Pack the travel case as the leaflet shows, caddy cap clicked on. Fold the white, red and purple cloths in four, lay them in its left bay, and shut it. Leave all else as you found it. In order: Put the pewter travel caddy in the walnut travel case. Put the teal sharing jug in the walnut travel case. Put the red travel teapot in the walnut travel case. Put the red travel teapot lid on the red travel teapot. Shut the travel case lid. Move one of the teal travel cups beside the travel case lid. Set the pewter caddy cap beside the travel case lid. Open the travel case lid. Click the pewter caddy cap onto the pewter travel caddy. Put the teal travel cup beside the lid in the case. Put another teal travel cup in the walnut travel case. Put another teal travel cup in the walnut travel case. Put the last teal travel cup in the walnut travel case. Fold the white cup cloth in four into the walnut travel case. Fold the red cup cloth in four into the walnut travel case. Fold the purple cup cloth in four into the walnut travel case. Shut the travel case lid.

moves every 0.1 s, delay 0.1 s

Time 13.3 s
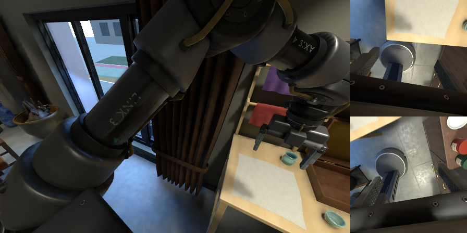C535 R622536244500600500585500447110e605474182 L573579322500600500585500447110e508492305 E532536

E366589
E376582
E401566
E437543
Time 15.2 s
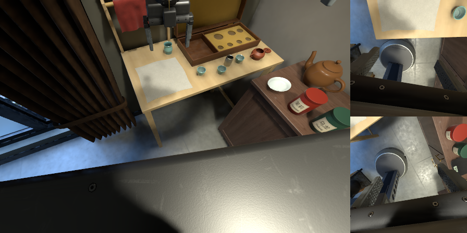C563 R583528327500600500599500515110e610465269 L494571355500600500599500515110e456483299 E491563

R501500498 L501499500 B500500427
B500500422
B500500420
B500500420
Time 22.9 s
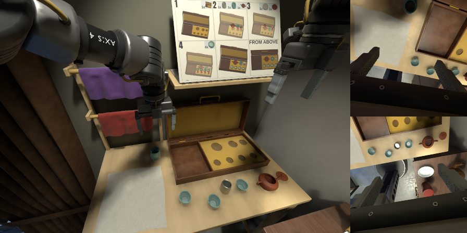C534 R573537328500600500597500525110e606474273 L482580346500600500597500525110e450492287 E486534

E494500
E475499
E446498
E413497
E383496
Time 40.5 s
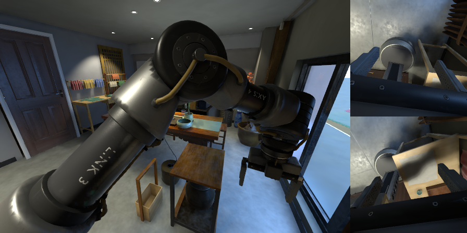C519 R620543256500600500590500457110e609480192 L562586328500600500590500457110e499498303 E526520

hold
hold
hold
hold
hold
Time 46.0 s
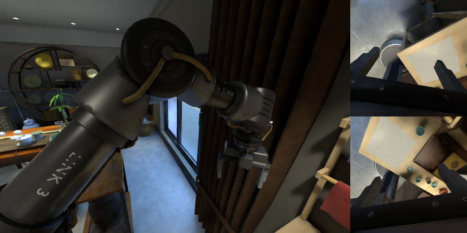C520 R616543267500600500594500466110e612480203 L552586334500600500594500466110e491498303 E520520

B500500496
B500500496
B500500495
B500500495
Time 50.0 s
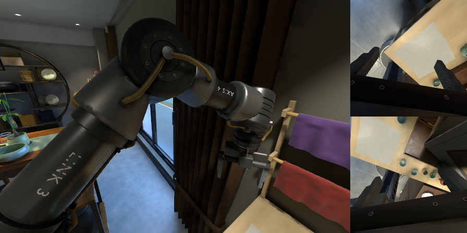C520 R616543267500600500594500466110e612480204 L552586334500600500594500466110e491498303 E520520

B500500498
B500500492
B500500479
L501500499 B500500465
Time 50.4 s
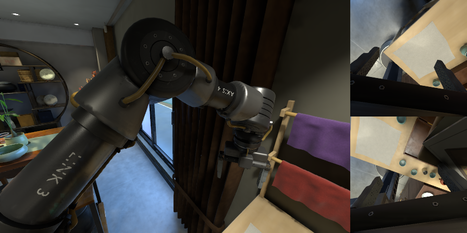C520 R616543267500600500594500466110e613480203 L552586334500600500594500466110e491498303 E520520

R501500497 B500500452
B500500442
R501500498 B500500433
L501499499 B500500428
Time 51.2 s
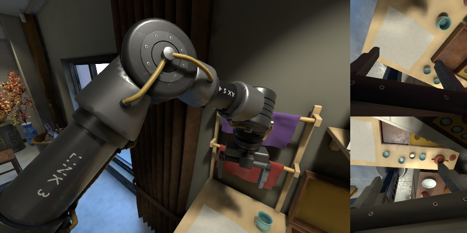C520 R617543267500600500594500466110e612480203 L552585333500600500594500466110e491498303 E520520

L499500500 B500500438
B500500447
B500500458
L498500501 B500500470
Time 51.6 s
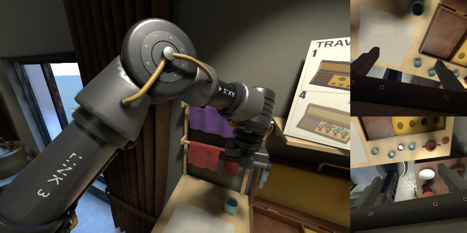C520 R617543267500600500594500466110e612480203 L552586333500600500594500466110e491498303 E520520

B500500484
R498500502 L498500501
hold
hold
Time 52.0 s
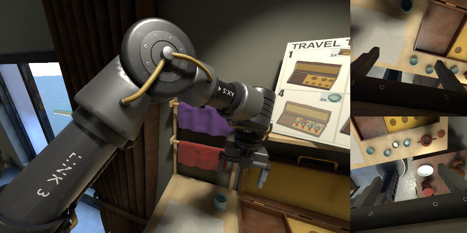C520 R617543267500600500594500466110e612480204 L552586334500600500594500466110e491498303 E520520

hold
hold
E498501
E482508
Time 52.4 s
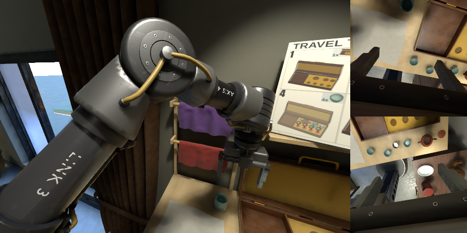C520 R616543267500600500594500466110e612480203 L552586334500600500594500466110e491498303 E520520

E452521
E419536
E396546
E393548
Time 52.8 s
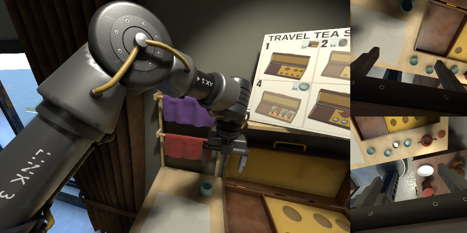C524 R608541286500600500598500481110e615478222 L534584341500600500598500482110e479496301 E511524

E410541
E442526
hold
hold
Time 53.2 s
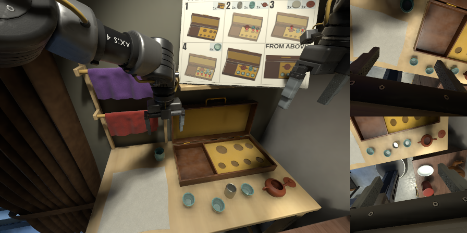C534 R577537325500600500598500521110e607474269 L487580347500600500598500521110e452492288 E488535

hold
hold
hold
hold
R502500503505500501500e509502491 L491503489500497500500
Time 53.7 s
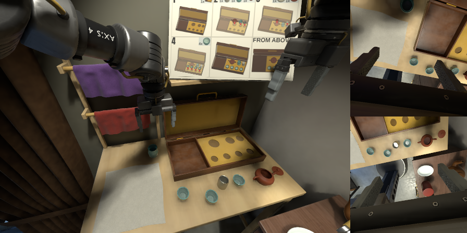C535 R573537328500600500597500525110e606474273 L482580346500600500597500525110e450492287 E486535

R504500505511500503500e517505482 L481506479500493500500
R506499505514500503500 L476507472500491500500
R505498505514500503500 L476507473500492500500
R506498507514500503500 L469509477500491500500
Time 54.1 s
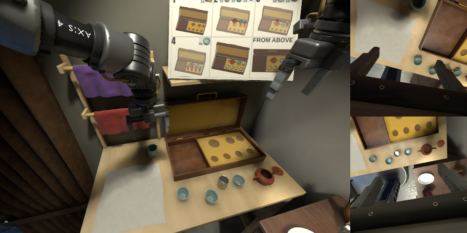C535 R575537330497599514597500525110e611476268 L475582338500600500594500534110e442489285 E486535

R506499508513501504500 L463511482500489500500
R506499508513501504500 L460512484499488500500
R505499507513500503500 L459512484499489500500
R505498505514500503500 L459512483500489500500e459504496
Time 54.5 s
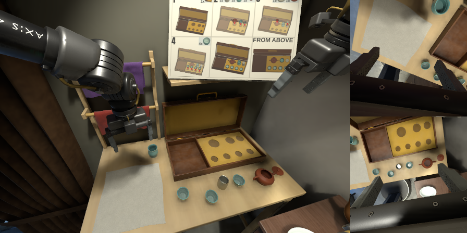C535 R577536333492594533597500524110e622483262 L461587330500600500588500548110e428486282 E486535

R506498505514500503500 L459512483500489500500e453510498
R506498506513500503500 L459512483500489500500e452513498
R506498507513500503500 L459512484500488500500e453515496
R506498507513500503500e518520489 L459512484500488501500e453518494
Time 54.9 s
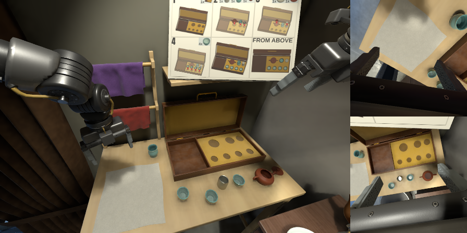C535 R580536336488586550597500524110e631491259 L444592323501600500579499561110e409489281 E486535

R506498506514501503500e515518486 L460512483499489501500e453521493
R506497505514501503500e515519488 L460512483499489500500e456521490
R506497505514500503500 L459512483500489500500e456522487
R506498506513500503500 L459512484500489501500
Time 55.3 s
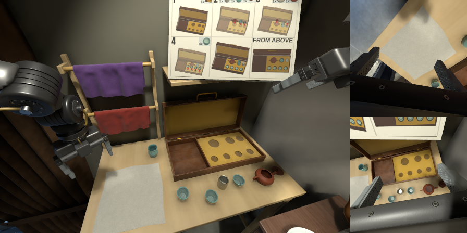C535 R582535338484574566597500524110e638499254 L427597317501600500568500573110e390497277 E486535

R506498506513500503500 L459512484500488501500e462520482
R506497506513500503500 L460512484500488500500e463522480
R506497505513500503500e515529499 L459512483500489500500e464522477
R506497505513501503500e513528496 L459512483500489500500e466524477
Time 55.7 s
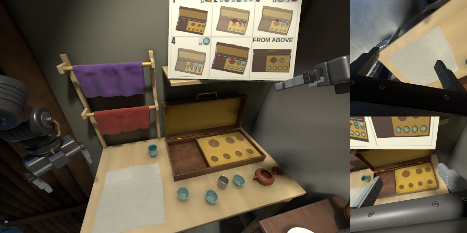C535 R585534341481560578597500524110e645510254 L410602310501600500555500583110e373506269 E486535

R506497504513501503500e512528499 L462511484500489501500e470523477
R504498503 L476508490500493501500
R502499502503500501500 L491503496
hold
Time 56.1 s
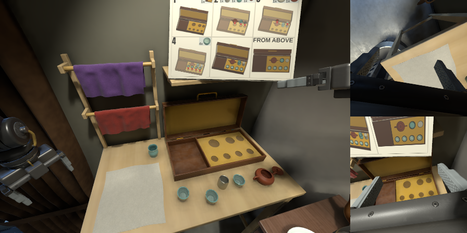C535 R587532342480547586597500523110e650521254 L398605305500600501545499589110e362514261 E486535

hold
hold
hold
hold
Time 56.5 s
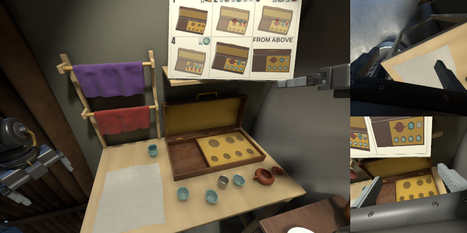C535 R587533342480547586597500523110e650521254 L398605305500600500545500589110e361514260 E486535

R500500499
R500500499
L500500500
hold
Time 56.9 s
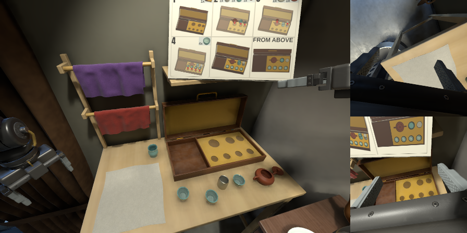C535 R587533342480547586597500523110e650521254 L398605305500600500545500589110e361514260 E486535

hold
R496501502502500500500
R492502505504500500500e500496500
R486503507505498500500e487469472
R489503505505499501500e468439439
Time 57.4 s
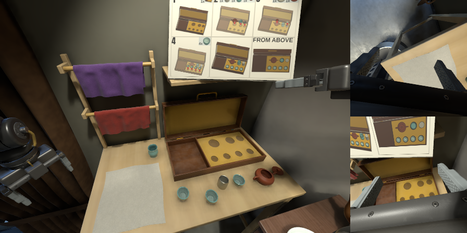C535 R585533343480545587597499523110e650521255 L398605305500600500545500589110e361514260 E486535

R496500501504501502500e450426432
R500497498503501502500e459449455
R500497499502500501500
R502500502
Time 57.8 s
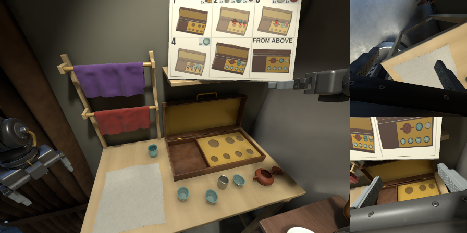C535 R583534345479540589597499523110e635496234 L398606305500600501545500589110e362514261 E486535

hold
hold
hold
hold
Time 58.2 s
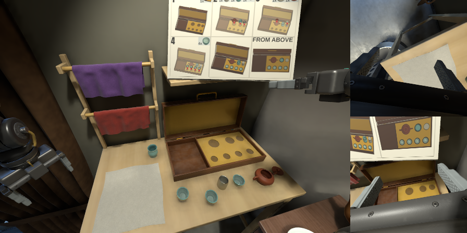C535 R583534345479539589597500523110e633496232 L398605304499600500545500589110e361514260 E486535

R496502508e504501513
R495505516501500501500e508504525
R494507521e506502531
R494506520501501501500e502498528
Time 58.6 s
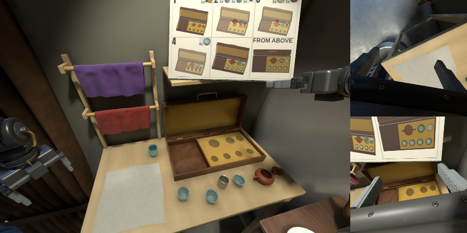C535 R581534348478539590597500523110e636497238 L398605305500600500545500589110e362514261 E486535

R494503515502501500500e500497522
R495500511503500500500e501500515
R496499509503500501500
R498500510502500501500
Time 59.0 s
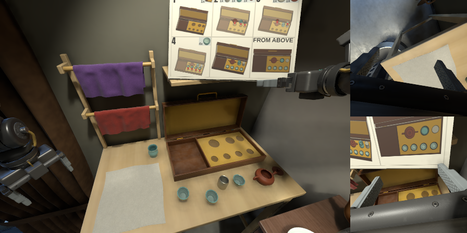C535 R579536354479536591597500523110e636496247 L398605305500600500545500589110e362514260 E486535

R498501511502500501500
R497501512502499501500
R497500511503499501500
R497500510
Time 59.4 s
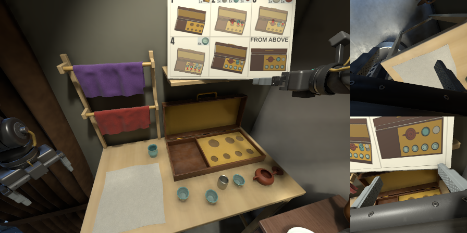C535 R578536358479533592597500523110e636497252 L398605305500600500545500589110e361514260 E486535

R498500510502500500500
R497500510503500500500
R497500511503500501500
R497500511502500501500
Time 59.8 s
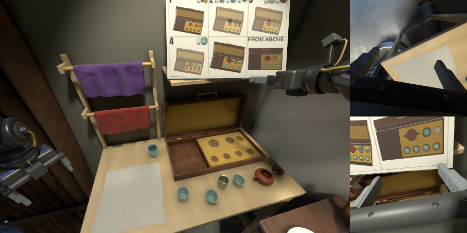C535 R577536363478530593597500523110e637498257 L398605305500600500545500589110e361514260 E486535

R497500511502500501500
R497500510502500501500
R497500510503500501500
R497500511
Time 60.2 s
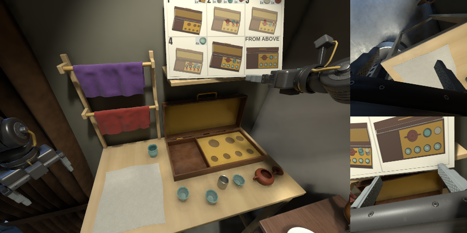C535 R576536367478526594597500522110e637499262 L398605305500600500545500589110e361514260 E486535

R497500511502499501500
R498500511502499501500
R498500510503500501500
R498500511
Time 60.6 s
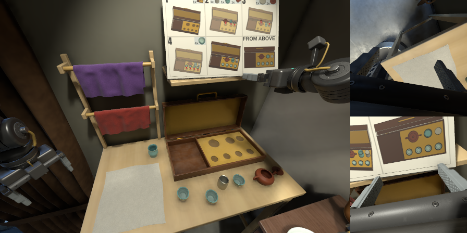C535 R575536371478523595597500523110e638501266 L398605305500600500545500589110e362514260 E486535

R497501511502500501500
R497500510502500501500
R498500506
hold
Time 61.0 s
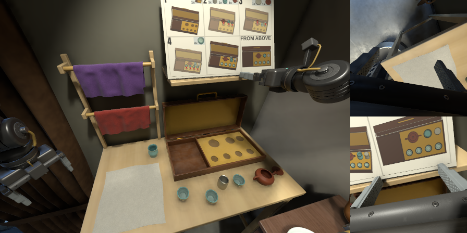C535 R574536375478520596597501522110e638502271 L398605305500600500545500589110e362514260 E486535

hold
hold
R505503493496500499500
R511506484492500498500
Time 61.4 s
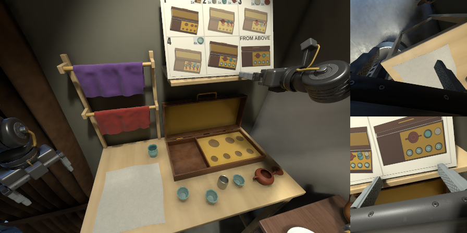C535 R574536376477520595597501523110e638503271 L398605305500600500545500589110e361514260 E486535

R514508477490500497500
R516508475490500498500
R516508476490500498500
R515508479490501498500
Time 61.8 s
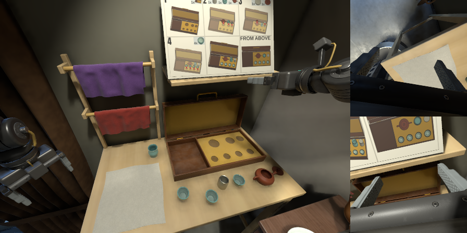C535 R580539367478533592597501523110e639501262 L398605305500600500545500589110e362514261 E486535

R510506487493501498500 L500500501
hold
R499500500
hold
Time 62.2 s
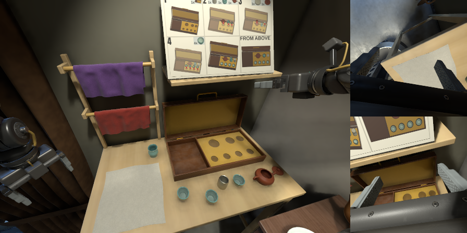C535 R583541362479540589597500522110e639500255 L398605305500600500545500589110e362514260 E486535

hold
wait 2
R501499500
hold
hold
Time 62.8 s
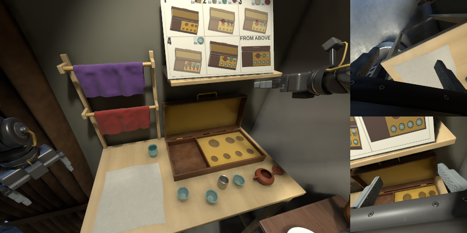C535 R583541362479540589597500522110e639500255 L398605305500600500545500589110e362514260 E486535

hold
R499498500 L500498500
R499492500e499490500 L500492500e500492500
R500483500e499482500 L500483500e500483500
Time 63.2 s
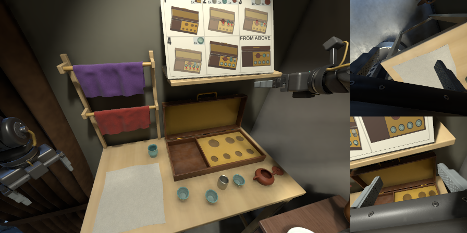C535 R583540362479540589597500522110e639500254 L398605305500600500545500589110e362514260 E486535

R500476500e500477499 L500476499e500477499
R500473499e499476498 L500473499e500476498
R500475499e499477498 L500475499e500477499
R500478500e500478499 L500478500e500478500
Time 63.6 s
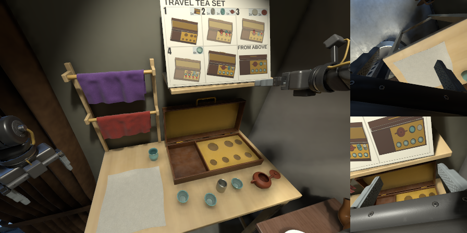C535 R583539362479540589597500522110e638500254 L398603305500600501545500589110e362514260 E486535

R500479501e500479500 L500479500e500479500
R500480501e500480500 L500480500e500480500
R500484500e502482501 L500484500e499482502
Re503489502 Le499489503
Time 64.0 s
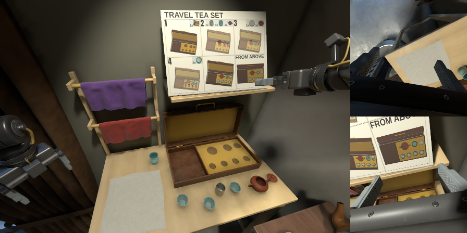C535 R583539362479540589597500522110e638499254 L398603305500600500545500589110e362514260 E486535

hold
hold
hold
hold
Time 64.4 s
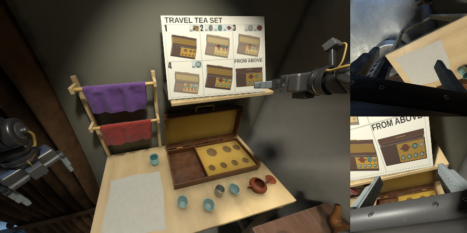C535 R583541362479540589597500522110e639499254 L398605305500600500545500589110e361514260 E486535

hold
R501499499
R503502500
R507506500499501501500
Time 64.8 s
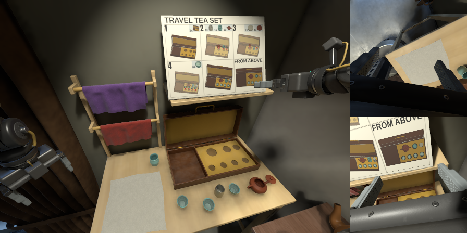C535 R584541362479540589597500522110e639499255 L398605305500600500545500589110e362514260 E486535

R511511500498503503500
R515517499497504504500
R518523498497504505500
R519529497496505505500
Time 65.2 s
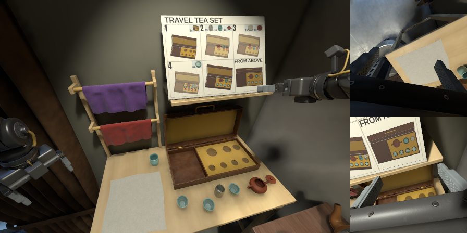C535 R588546362481542589598505518110e641503254 L398605305500600500545500589110e362514260 E486535

R519535496495505506500
R517541496494505507500e516532502
R512547495493504507500e517538505
R507553494491503507500e515539509
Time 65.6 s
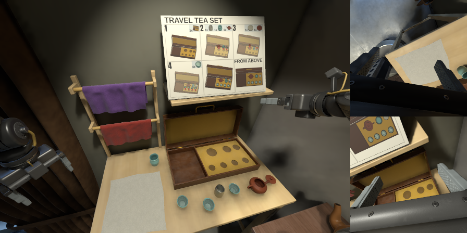C535 R596561361483547587598515511110e647515254 L398605305500600500545500589110e362514260 E486535

R500557493490502507500e513540512
R492560492490501506500e511541516
R483562490489499506500e508542521
R475562488488497505500e506543524
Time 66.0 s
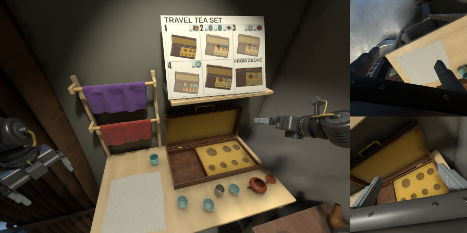C535 R594585358480557580596526507110e653531258 L398605305500600500545500589110e361514260 E486535

R469559486488494503500e502541528
R463558484488492502500e499538532
R459554482489491500500e494533535
R457549480490489499500e491528538
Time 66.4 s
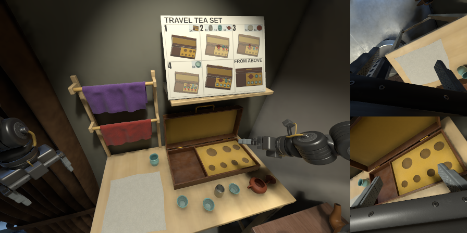C535 R581610352470568567594531510110e654548269 L398605305500600500545500589110e361514260 E486535

R459545477490488497500e488525539
R461541475490486495500e485520540
R466534476492486493500e484512541
R472531476494486492500e482507538
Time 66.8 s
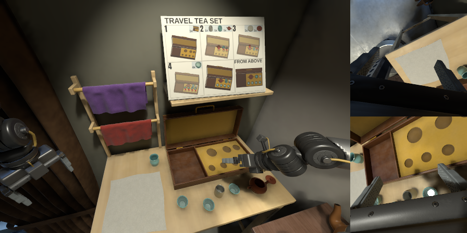C535 R564629342464578551593528523110e649559285 L398606305500600500545500589110e361514260 E486535

R479527477495486491500e482501535
R484524477495486490500e481499534
R491520480496487490500e481494530
R496518483497488489500e480493529
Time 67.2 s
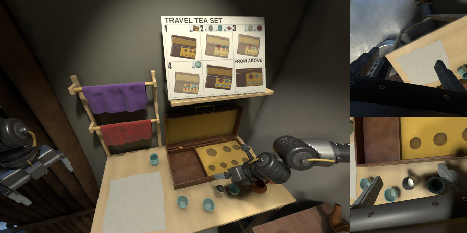C535 R556639333465585539590518540110e642560300 L398605305500600500545500589110e362514260 E486535

R500513487498490490500e482492524
R503511488499491490500e483491522
R506508491499492491500e487490517
R506506493499493493500e490489513
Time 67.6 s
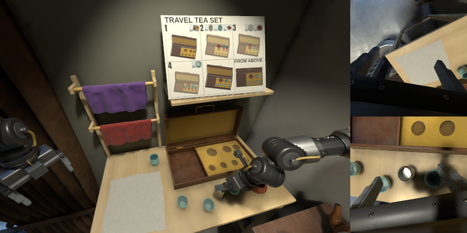C535 R557644328473591533585507552110e635557310 L398605305500600500545500589110e362514260 E486535

R506504495500495494500
R505503497500497495500
R503501498500498497500
hold
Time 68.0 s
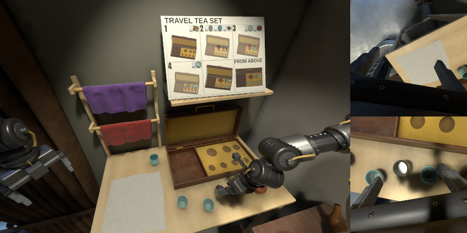C535 R559646326478593531582500557110e631554314 L398606305500600500545500589110e361514260 E486535

R500500500
hold
hold
R495505501500500500460
R490510501500500500460e490512510
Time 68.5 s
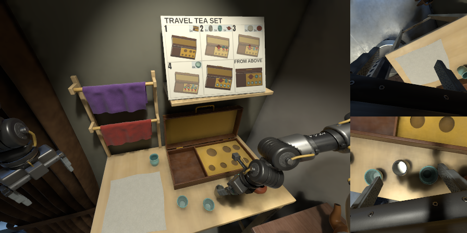C535 R559646326478593531582500558110e630554315 L398606305500600500545500589110e361514260 E486535

R488513501500500500460e488513513
R489513502500500500460
R489513502
R489513501
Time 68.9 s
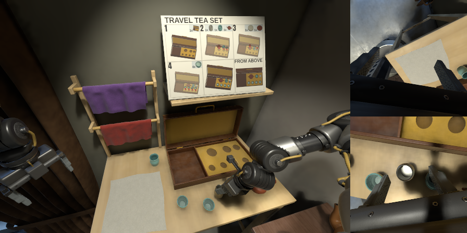C535 R554651327479593531582500558070e626558319 L398605305500600500545500589110e362514260 E486535

R493512501
R497511500
R500511500
R501511500
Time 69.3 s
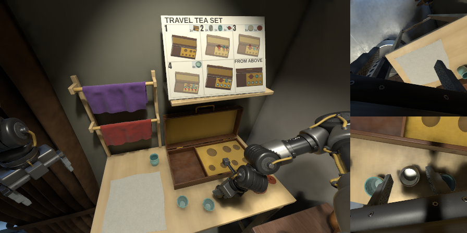C535 R552656327479593531582500558066e622562322 L398605305500600500545500589110e362514260 E486535

R501511500
R500510499
R500506500
hold
